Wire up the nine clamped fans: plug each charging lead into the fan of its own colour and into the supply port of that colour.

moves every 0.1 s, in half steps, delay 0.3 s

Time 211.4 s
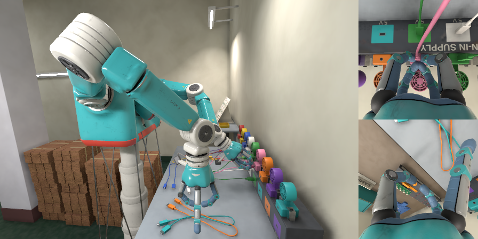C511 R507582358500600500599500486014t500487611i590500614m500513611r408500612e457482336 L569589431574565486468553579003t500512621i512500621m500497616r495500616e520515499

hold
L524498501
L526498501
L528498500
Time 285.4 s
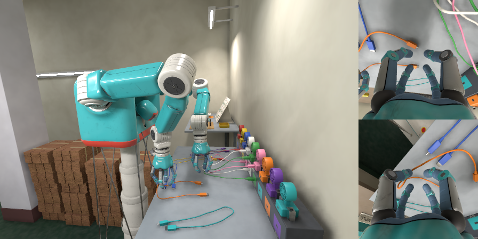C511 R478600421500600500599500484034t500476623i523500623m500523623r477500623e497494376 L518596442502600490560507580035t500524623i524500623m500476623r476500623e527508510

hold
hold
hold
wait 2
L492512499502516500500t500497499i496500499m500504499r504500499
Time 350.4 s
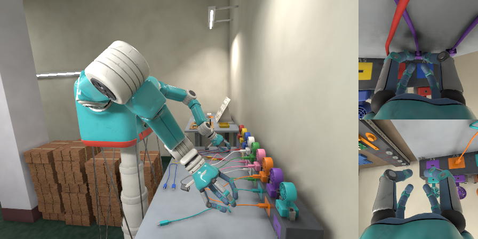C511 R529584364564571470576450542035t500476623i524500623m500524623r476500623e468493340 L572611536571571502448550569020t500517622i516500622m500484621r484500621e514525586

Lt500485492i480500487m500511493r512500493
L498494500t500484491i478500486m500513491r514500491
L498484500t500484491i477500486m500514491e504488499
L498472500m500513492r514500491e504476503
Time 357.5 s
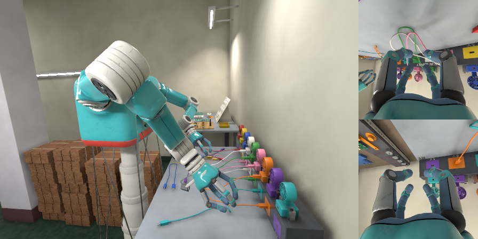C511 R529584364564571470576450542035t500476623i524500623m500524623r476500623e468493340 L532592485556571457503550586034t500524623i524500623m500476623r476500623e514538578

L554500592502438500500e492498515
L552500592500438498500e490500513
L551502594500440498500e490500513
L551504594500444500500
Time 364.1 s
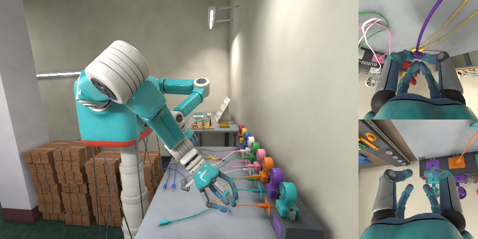C511 R529584364564571470576450542035t500476623i524500623m500524623r476500623e468492340 L512585483547584527413538532005t500515621i517500622m500497616r493500617e529505516

L496506422498574500500
L496510424500574498500
L494514426499574496500
L493516430495574493500t500484491i474500484m500510492r514500491
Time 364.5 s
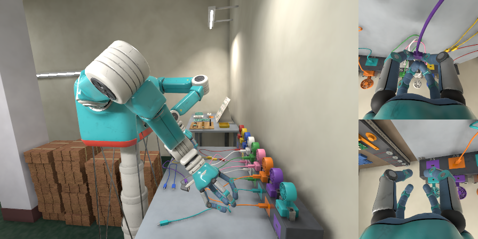C511 R529584364564571470576450542035t500476623i524500623m500524623r476500623e468493340 L512585467552586502437536569005t500515621i517500622m500497616r493500617e527503511

L491520433493574491500i473500482m500511491r515500490
L489522433491572489500t500480487i468500477m500516487r520500485e494506489
L489526433489572489500t500483490i473500482m500512491r515500490e494508489
L491528431489572491500t500480487i469500477m500515487r519500486
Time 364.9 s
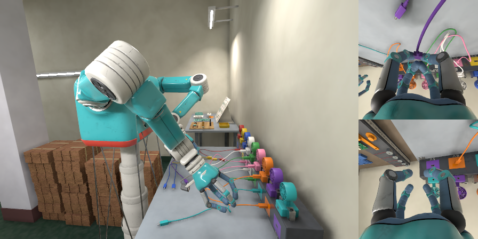C511 R529584364564571470576450542035t500476623i524500623m500524623r476500623e468493340 L511589449547584473484539591005t500515621i517500622m500497616r493500617e526501508

L489534427487572494500t500477483i464500471m500520482r524500480
L488540425485566496500t500474480i461500465m500523477r527500475
L487548431488552498500t500472477i458500460m500526472r530500471
L487552445492536499500t500470473i456500453m500528467r532500466
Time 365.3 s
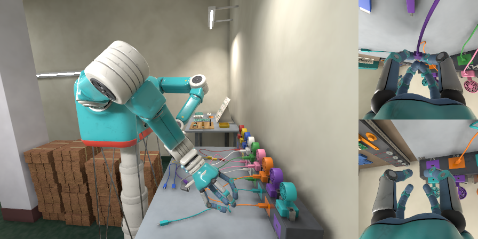C511 R529584364564571470576450542035t500476623i524500623m500524623r476500623e468493340 L509595434530578445536544582004t500515621i517500622m500497616r493500617e525504505

L490548467494518499500t500470474i456500454m500527468r532500467
L496534486t500481487i467500476m500519482r522500482
L498516498498502500500t500498499i493500497m500503498r505500498
Lt500503501i500500499m500498501r499500501
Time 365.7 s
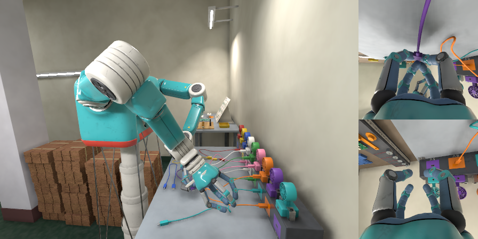C511 R529584364564571470576450542035t500476623i524500623m500524623r476500623e468493340 L505607418506571430567549556000t500512619i518500622m500499615r494500616e521519503

Lt500504501i501500499m500497500r498500500
Lt500504500i502500499m500496500r498500499
Lt500506501i505500500m500489502r494500501
Lt500510502i507500501m500483506r490500504
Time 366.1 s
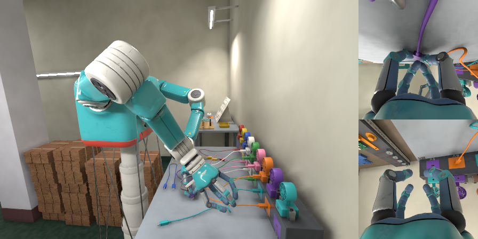C511 R529584364564571470576450542035t500476623i524500623m500524623r476500623e468493340 L505610417505570429568550554004t500515620i520500623m500498616r491500618e521522503

Lt500511502i508500501m500482506r488500504
Lt500507502i509500502m500486505r490500504
Lt500507503i509500502m500491503r493500503
Lt500507503r495500502
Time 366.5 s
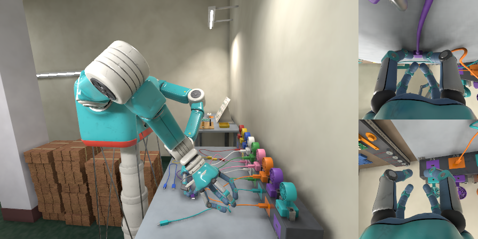C511 R529584364564571470576450542035t500476623i524500623m500524623r476500623e468493340 L505610417505570429567550554019t500521621i521500622m500489618r486500618e521522503

Lt500508503i508500502m500497501
L500492500t500509502i508500502
L498470502e503466490
L490452513t500508502i506500502m500499500e510450497
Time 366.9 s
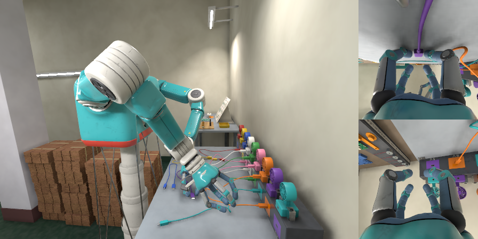C511 R529584364564571470576450542035t500476623i524500623m500524623r476500623e468493340 L505610417505570429568550554036t500524622i525500622m500475623r475500623e521521503

L465444539500504500500t500498500i498500500e521450521
L444452564500510500500t500493499i494500499m500502500r502500500
L433468577500512500500t500492499i492500499
L433484575500512500500t500495499i493500498m500505499r505500499
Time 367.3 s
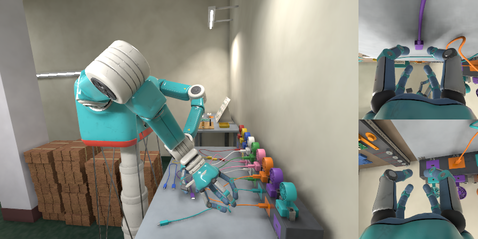C511 R529584364564571470576450542035t500476623i524500623m500524623r476500623e468493340 L503603419504571429568550554046t500533624i532500624m500474623r474500623e523513504

L440492566500510500500t500485494i479500491m500521491r521500491
L456494548500508500500t500496499i495500499m500504499r504500499
L477498523t500501501i503500502m500496502r495500502
Li509500504m500489504r489500504
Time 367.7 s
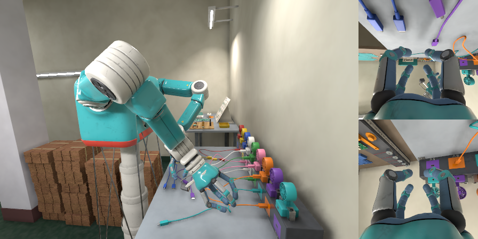C511 R529584364564571470576450542035t500476623i524500623m500524623r476500623e468493340 L491598433499571429571550549037t500526623i526500623m500476623r476500623e527511511

L500498500
hold
L498508498499500496500
L493534491500502488500e484528472
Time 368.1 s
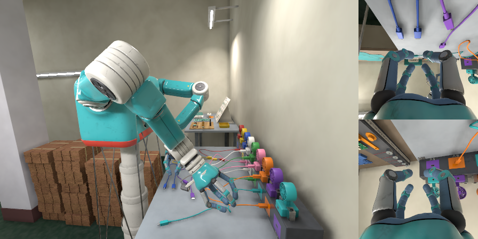C511 R529584364564571470576450542035t500476623i524500623m500524623r476500623e468493340 L485597439497571429573550546030t500523623i522500623m500479623r479500622e528512515

L488554487500502486500e478546467
L491554491499500490500
L496542497499500494500t500498499i498500499m500503499r502500499
L500530500t500490496i486500495m500514495r514500495
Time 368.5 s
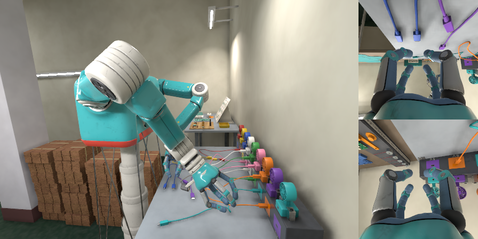C511 R529584364564571470576450542035t500476623i524500623m500524623r476500623e468492340 L485602438500571429576546546035t500524623i524500623m500476623r476500623e525517510

L500518500t500497499i496500499m500504499r504500499
Lt500489495i487500494m500516493r516500493
Lt500480488i476500484m500525483r525500483
Lt500469477i464500466m500536466r536500466
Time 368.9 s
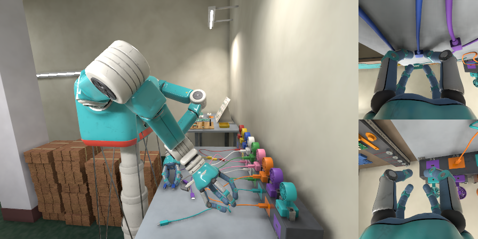C511 R529584364564571470576450542035t500476623i524500623m500524623r476500623e468492340 L484610437502570429578544545029t500521622i518500621m500479622r479500622e524524510

L504500499t500467474i462500461m500530469r530500470
L504490498m500526474r527500473
L502474500t500470476i462500460r527500474
L500456500t500473479i461500461m500525476r526500476
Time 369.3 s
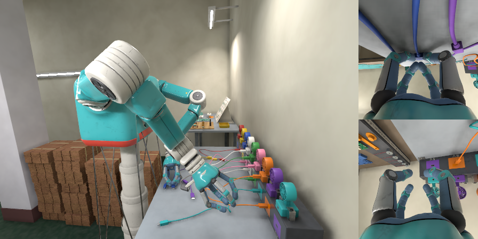C511 R529584364564571470576450542035t500476623i524500623m500524623r476500623e468493340 L484611437502571429578544546009t500518620i514500620m500496614r495500614e523524510

L498454500t500477485i465500470m500520483r521500483e507460493
L498472500t500482490i471500478m500514490r515500489
Lt500488494i477500485m500508495r509500495
Lt500490495i479499487m500505497r506500497
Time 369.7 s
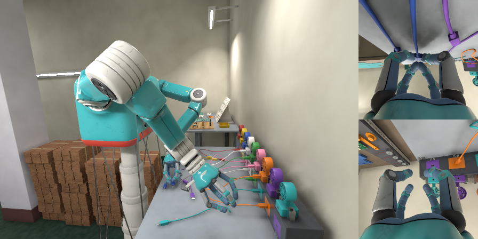C511 R529584364564571470576450542035t500476623i524500623m500524623r476500623e468492340 L484606437502571429578543546006t500515619i516500620m500496614r495500614e525520510

Lt500489495
L505490507500500502500
L519468526501500504500t500487493i480499487r508500495
L532448548501500504500
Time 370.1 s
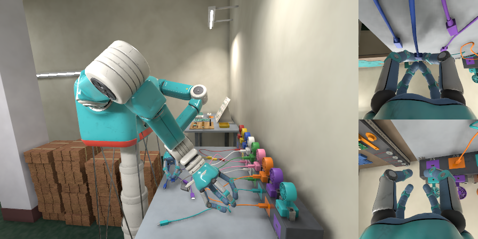C511 R529584364564571470576450542035t500476623i524500623m500524623r476500623e468492340 L484603437502570429578543546009t500517621i516500621m500495615r494500616e525517509

L545440571501498506500
L552446588499496506500e528440605
L553462598499496506500
L552480604501496506500
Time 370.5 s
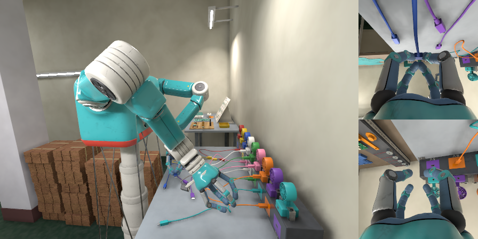C511 R529584364564571470576450542035t500476623i524500623m500524623r476500623e468492340 L488597443501571429577545546010t500518621i516500620m500495615r494500616e528511516

L553496610501494506500
L551506614501494504500
L549508617500494502500e466494640
L543504617500492500500e451494633
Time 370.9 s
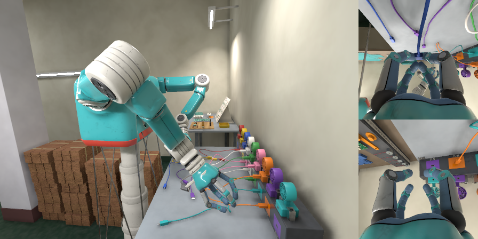C511 R529584364564571470576450542035t500476623i524500623m500524623r476500623e468492340 L502589466500571429573549549010t500518621i516500620m500495615r494500616e532500550

L534496621500490500500e433490638
L526490622498488500500e417488634
L524488620498482500500e401490626
L523494612498478500500
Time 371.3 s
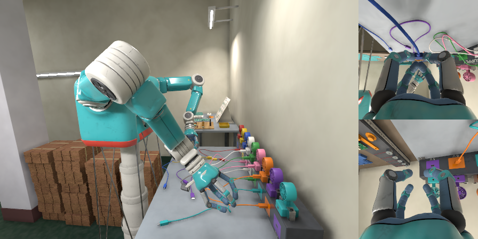C511 R529584364564571470576450542035t500476623i524500623m500524623r476500623e468493340 L512590491503571429569550553010t500518621i516500620m500495615r494500616e521498580

L520496590498476498500
L518500574498476498500
L517500566498478500500
L514500561498480500500i480499487
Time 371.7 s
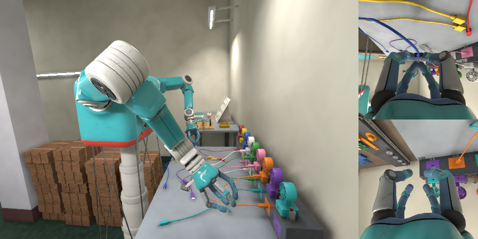C511 R529584364564571470576450542035t500476623i524500623m500524623r476500623e468493340 L518589516513570429561551561010t500518621i516500620m500495615r494500616e500498604

L509498551498482498500i480499487
L508498545498484498500t500487494i480499487
L510498545498484500500i479499487
L510500545498484500500i479499487
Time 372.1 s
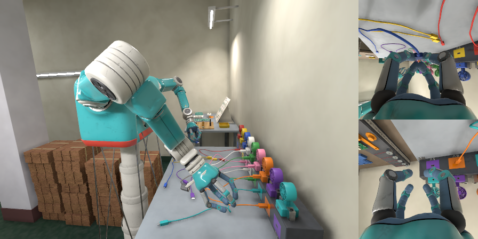C511 R529584364564571470576450542035t500476623i524500623m500524623r476500623e468493340 L521589530524568431551552569010t500518621i516500620m500495615r494500616e485500613

L508500545498484498500t500487493i480499486
L508500547498482498500i480499487
L508498547498480498500i480499487
L510498549498478498500i480499487
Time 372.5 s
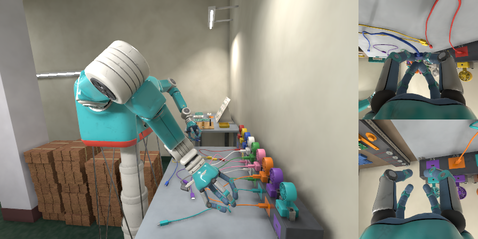C511 R529584364564571470576450542035t500476623i524500623m500524623r476500623e468493340 L524590540532567434542553574010t500518621i515500620m500495615r494500616e474503617

L511500553498478498500i480499487
Re500500500 L513500569498472496500i480499487e449508509
L515500587498464496500i480499487e437514510
L519502602498458496500i480499487e429520509
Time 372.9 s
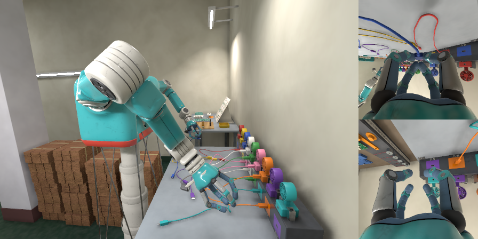C511 R529584364564571470576450542035t500476623i524500623m500524623r476500623e468493340 L526590551543566438531553579010t500518621i515500620m500495615r494500616e464504619

L519504615498452496500i480499487
L521504616498448496500i480499487
L521504618498448496500i480499487
L534506592499448496500i480499486
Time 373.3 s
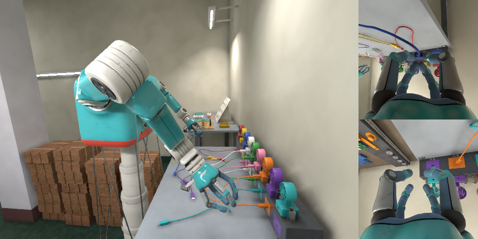C511 R529584364564571470576450542035t500476623i524500623m500524623r476500623e468492340 L530590567557564449513554583010t500518621i515500620m500495615r494500616e453506621

L552510546502450500500i479499486
L561512486500464502500t500483491i475499482m500512492r513500491
L557510430501486506500t500479487i471499476m500516487r517500486
L549508399503500508500t500480488i471499477m500515488r516500487
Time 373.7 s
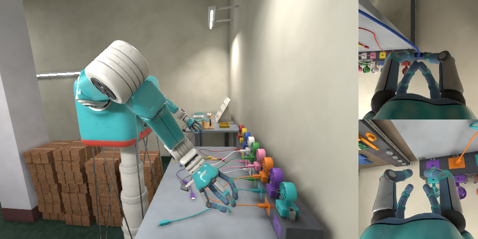C511 R529584364564571470576450542035t500476623i524500623m500524623r476500623e468492340 L536592592574562474482556581010t500518621i515500620m500495615r494500616e443512621

L546506389503504508500t500485492i477499484m500509494r510500493
L546508387501504508500t500482490i473499479m500513491r514500490
L550508389501504508500t500478486i469499473m500517486r518500485
L559510394503506506500t500479487i469499475r518500486
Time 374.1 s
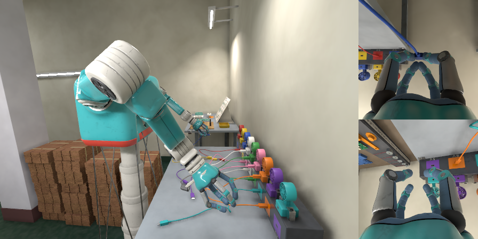C511 R529584364564571470576450542035t500476623i524500623m500524623r476500623e468492340 L550595578574566485468553578009t500517621i515500620m500495615r494500615e463519618

L573514406502504504500t500485491i475499482m500510493r511500492
L583518427501502504500t500488494i479499486m500506496r507500496
L588518450t500486493i477499484m500508495r510500494
L581514471494502501500t500482490i473499479m500513491r515500490
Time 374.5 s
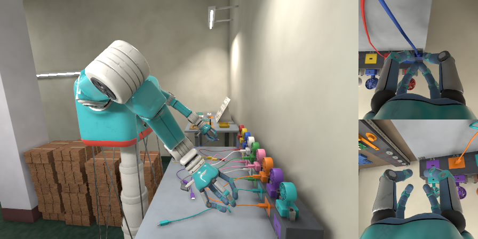C511 R529584364564571470576450542035t500476623i524500623m500524623r476500623e468492340 L561598554570570484468550580008t500517621i515500620m500496615r494500615e480533609

L562508484486500502500t500478486i469499473m500517485r519500484
L539502493486500502500t500475483i466499468m500521481r523500480
Lt500480488i470499476m500515488r517500487
L502496502t500486493i477499483m500508494r510500494
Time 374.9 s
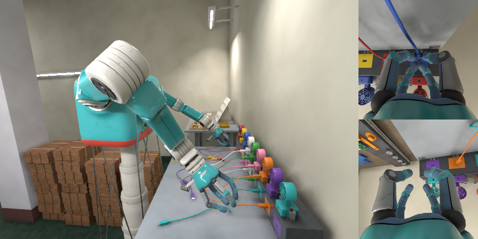C511 R529584364564571470576450542035t500476623i524500623m500524623r476500623e468492340 L578603545569571482468551580009t500518621i515500620m500495615r494500616e491539601

Lt500489495i479498486m500505497r507500496
Li479498486
Lt500487494i479498486m500506496
L498496498506500499500i480498486
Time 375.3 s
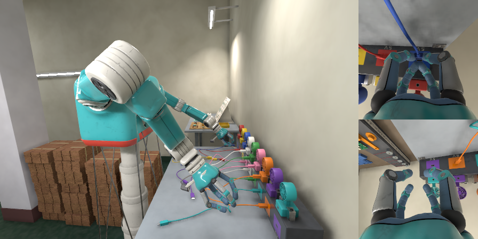C511 R529584364564571470576450542035t500476623i524500623m500524623r476500623e468492340 L583603544568570478468555577008t500517621i515500620m500496615r494500615e494539598

L498496496514498498500i480498486
L501496494516498498500i480498486
L503496496t500486493i480498487
L506498499i480499487
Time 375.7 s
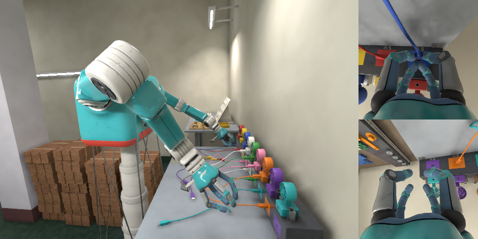C511 R529584364564571470576450542035t500476623i524500623m500524623r476500623e468492340 L583603544568570479468554578010t500518622i515500620m500495615r494500616e494539598

L506498499i480499487
L508496499i480499487
L510496499i480499487
L514496498i480499487
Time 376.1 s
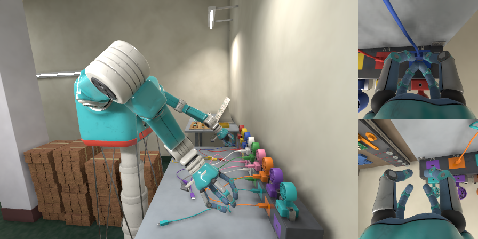C511 R529584364564571470576450542035t500476623i524500623m500524623r476500623e468492340 L584603543569571485467549581011t500518622i515500620m500495615r494500616e496540596

L518498498i480499487
L518494498t500484491i477499484m500509493r510500492
L514494500t500481488i473499479m500514489r515500488
Lt500477485i469499474m500518485r519500484
